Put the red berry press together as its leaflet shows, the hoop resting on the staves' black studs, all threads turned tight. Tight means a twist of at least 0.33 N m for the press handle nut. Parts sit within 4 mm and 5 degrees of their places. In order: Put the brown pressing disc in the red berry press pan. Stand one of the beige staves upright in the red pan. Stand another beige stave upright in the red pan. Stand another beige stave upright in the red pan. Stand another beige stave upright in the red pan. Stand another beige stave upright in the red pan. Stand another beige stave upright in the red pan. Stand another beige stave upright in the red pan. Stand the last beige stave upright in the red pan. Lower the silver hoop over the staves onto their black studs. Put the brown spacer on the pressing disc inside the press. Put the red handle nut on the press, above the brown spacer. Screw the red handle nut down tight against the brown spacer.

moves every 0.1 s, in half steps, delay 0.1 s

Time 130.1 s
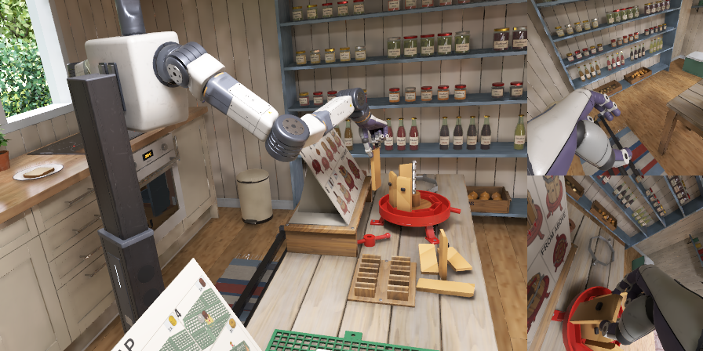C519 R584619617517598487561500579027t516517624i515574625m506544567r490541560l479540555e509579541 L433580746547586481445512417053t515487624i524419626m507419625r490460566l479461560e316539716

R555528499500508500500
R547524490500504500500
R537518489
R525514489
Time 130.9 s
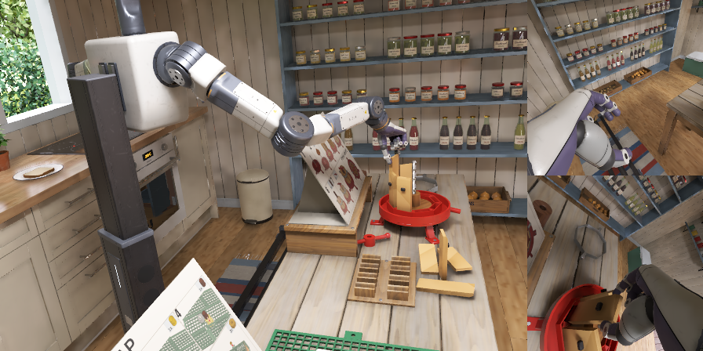C519 R599627617516598486567500574027t515517624i515574625m506544567r490541560l479540554e513580552 L433580745547586481445512417053t515487624i524419626m507419625r490460566l479461560e315539716

hold
Rt501508500i500493499
R498504499t501510499i501490498m500501498r499501498l500501499
R497508501m500500497l500501498
R497510503501500498500m500500497r500501497
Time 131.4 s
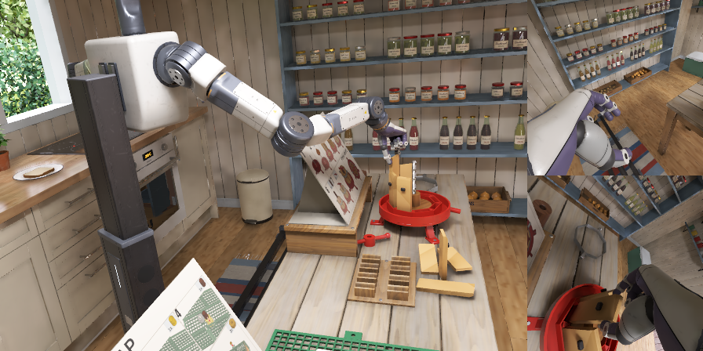C519 R599627617516598486567500574026t515518624i515574625m506544567r490541560l479540554e513580552 L433580745547586481445512417053t515487624i524419626m507419625r490460566l479461560e315539716

R499510504t501510499m500501498l500501498
R499510502m500501498r500501498
R499510502502500501500
R500510500
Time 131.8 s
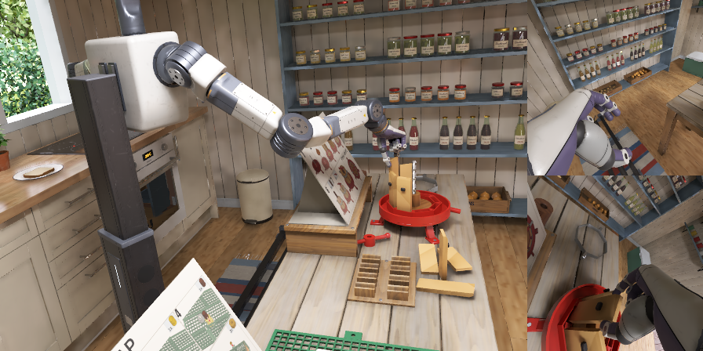C519 R598629617517598486567499574027t515517624i515574625m506545564r490542557l478542551e512581553 L433580745547586481445512417053t515487624i524419626m507419625r490460566l479461560e315539716

R500510500
R500510500
R500510500
R500510500
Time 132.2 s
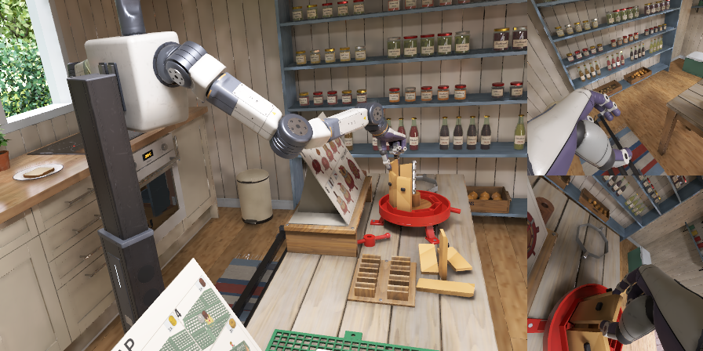C519 R598631617516598487567499574027t515517624i515574625m506545563r490543556l478542551e512582553 L433580745547586481445512417053t515487624i524419626m507419625r490460566l479461560e315539716

R500510500
R500510500
R500510500
hold
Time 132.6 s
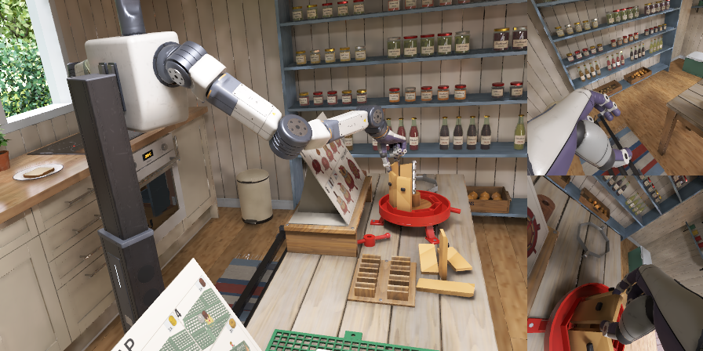C519 R598634617516598487567499574027t515517624i515574625m506545563r490543556l478542551e512582553 L433580745547586481445512417053t515487624i524419626m507419625r490460566l479461560e315539716

hold
hold
R500508500
R500518500t501508499i500493499
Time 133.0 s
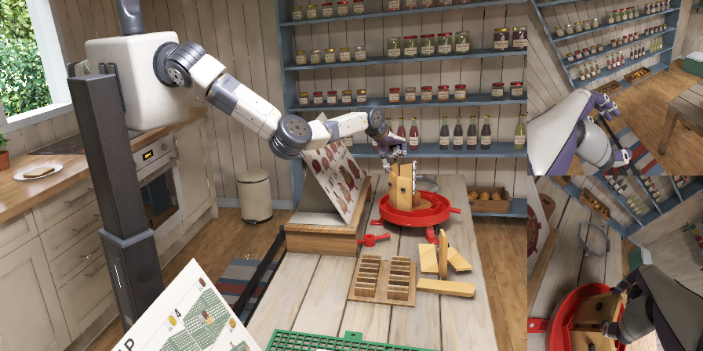C519 R598634617516598487567499574027t515517624i515574625m506545563r490543556l478542551e511582554 L433580745547586481445512417053t515487624i524419626m507419625r490460566l479461560e315539716

R500516500t500503500i500498500
Rt500499500i500501500
Rt500497500i501503500
Ri500502500
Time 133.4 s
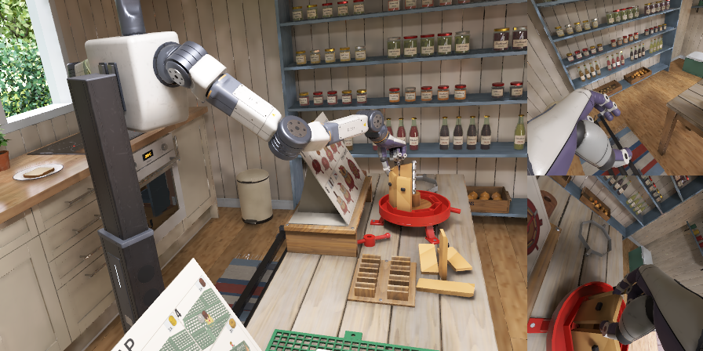C519 R598637617516598487567499574029t515516625i515575625m506545563r490543556l478542551e511583554 L433580745547586481445512417053t515487624i524419626m507419625r490460566l479461560e315539716

hold
R500496500
R500480500
R501462496
